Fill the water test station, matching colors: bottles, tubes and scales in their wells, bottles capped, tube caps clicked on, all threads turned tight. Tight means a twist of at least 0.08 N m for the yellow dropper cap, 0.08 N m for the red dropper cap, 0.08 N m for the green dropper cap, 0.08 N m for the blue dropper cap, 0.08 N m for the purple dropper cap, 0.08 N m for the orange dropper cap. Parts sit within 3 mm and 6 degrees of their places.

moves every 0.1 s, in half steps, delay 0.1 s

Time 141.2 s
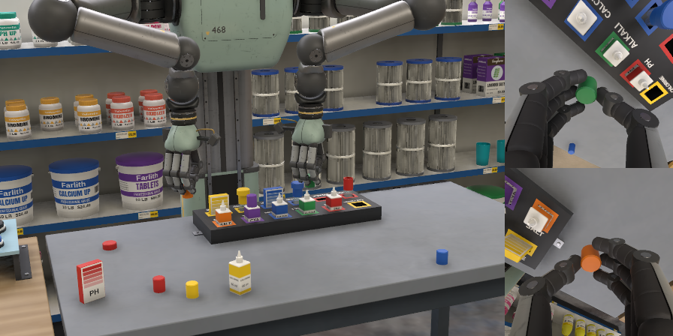C515 R459613658500600500461499408019t500483645i523513645m500520647r477512645e397515627 L531615679500600499549500587019t500516644i523488645m500480648r477488645e599518680

R585508560500422500500i500502501m500494499r500502501e653502471 L493516552502470501500t500499500i500498500m500507498r500498500
R567514552501450498500t500503499m500492498r500501501e635484488 L497520527502488501500t500499499i500498500r500498500
R542522533501472498500m500494498e594482496 L499516510m500506498
R518524515502488501500t500503499r500501500e552494501 Lt500499500
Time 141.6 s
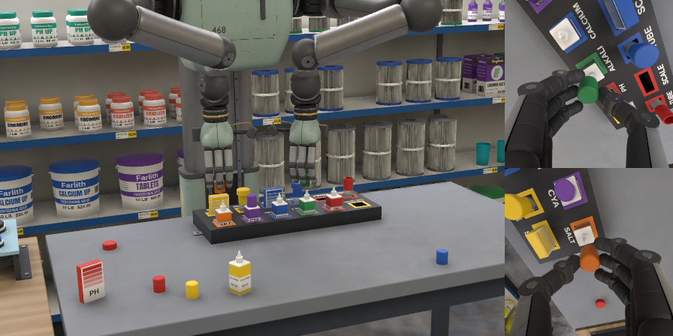C515 R475615671501600499513499401020t500482645i523515646m500519647r477514646e428515620 L529618689500600500531500595020t500518645i523486646m500481647r477486646e597520678

R506518502t500502499i500501500m500495499 Lt500498499
Rm500496499 Lt500495499i500501500m500507498r500501500
L503502497t500494498
R503502499t500503499m500494498
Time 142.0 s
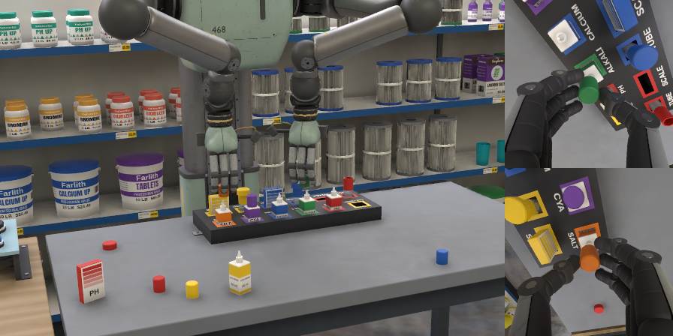C515 R476618672500600500515500401020t500481645i523516646m500519647r477514646e434515620 L529618689500600500532500595020t500519645i523486646m500482647r477486646e597520678

Rt500505499i500499500m500493498r500499500
Rt500506498i500498500r500498500 Lt500496499m500506498
Lt500497499i500499500r500499500
R501504496
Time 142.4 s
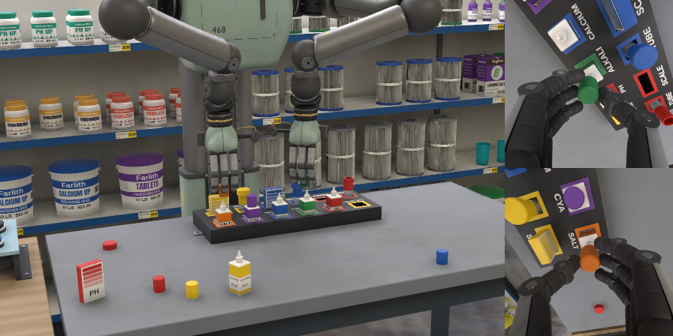C515 R476618672500600500515500401019t500482645i523515646m500519647r477513646e434515620 L529618689500600500532500595020t500518645i523486646m500481647r477486646e597520678

Rt500504499m500494498 Lt500498499m500505498
Rt500502499i500501500r500501500
Rt500502500m500495499 Lt500496499m500506498
Rr500502500 Lt500494498i500501500m500507498r500501500
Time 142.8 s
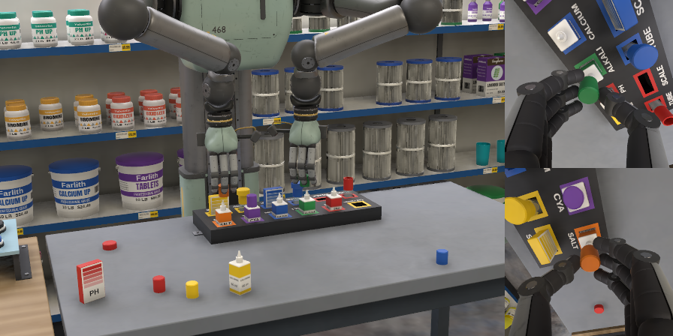C515 R476618672500600500515500401020t500482645i523515646m500519647r477513646e434515620 L529618689500600500532500595020t500519645i523485646m500482647r477486646e597520678

R501504498t500502500i500501500m500496499 L504506499t500491497i500503499m500508497r500503499
R499510497i500501500 L506510500
R499514497t500502499 L508512501t500493498i500501500m500508498r500502500
R499514497 L509514499t500495498m500508498r500500501
